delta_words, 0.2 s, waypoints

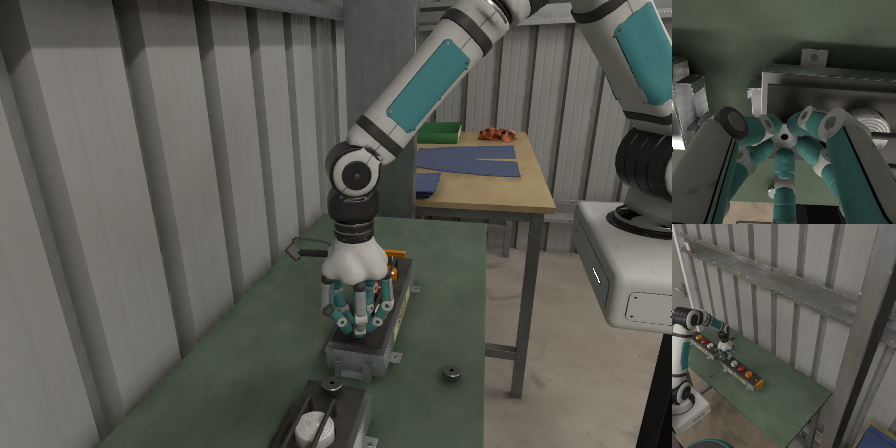R 16 410 634, 0 100 0, 92 0 39, 20, tips 0 -17 147, 17 -5 147, 11 16 147, -10 15 147, -17 -5 147. Base. Camera 490, -2 35 94, 100 4 0

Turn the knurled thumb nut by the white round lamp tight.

R up 6 ccw 5 close 2t500500500i500500500m499498499r499498499l501499500 B500500500
